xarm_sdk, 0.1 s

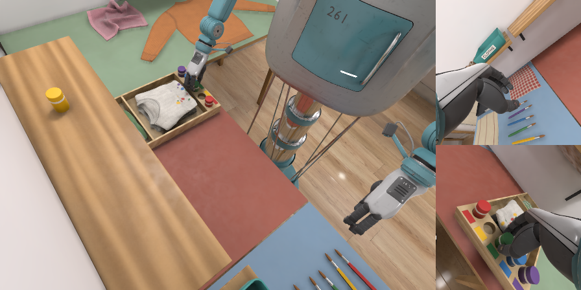R 111 -408 69, 2 1 -100, 100 -1 2, 25, tips 15 26 124, 21 66 125, 4 66 125. L 402 216 334, 8 -1 -100, -98 17 -8, 28, tips 15 -25 124, 21 -68 125, 4 -69 125. Base. Camera 740 12 866, -48 -21 -85, -55 83 11
right.set_servo_cartesian([110.9, -408.3, 69.4, 179.1, -0.5, 89.6])
right.set_gripper_position(220)
right.move_thumb(14.9, 26.5, 124.2)
right.move_index(20.7, 66.3, 125.2)
right.move_middle(3.9, 66.2, 125.0)
left.set_servo_cartesian([402.1, 216.2, 333.7, -175.2, 0.3, -100.0])
left.set_gripper_position(250)
left.move_thumb(15.4, -25.3, 124.3)
left.move_index(21.1, -68.4, 125.4)
left.move_middle(4.0, -68.7, 125.1)
base.move(0.0, 0.0, 0.0)

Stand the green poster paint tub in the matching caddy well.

right.set_servo_cartesian([111.0, -408.4, 68.9, 179.1, -0.5, 89.5])
right.set_gripper_position(90)
right.move_thumb(14.9, 35.5, 122.2)
right.move_index(20.7, 60.8, 123.7)
right.move_middle(3.9, 63.2, 124.0)
left.set_servo_cartesian([402.2, 215.7, 333.7, -175.2, 0.3, -100.0])
left.set_gripper_position(248)
left.move_thumb(15.3, -25.5, 124.3)
left.move_middle(4.0, -69.4, 124.9)
base.move(0.1, 0.0, 0.0)
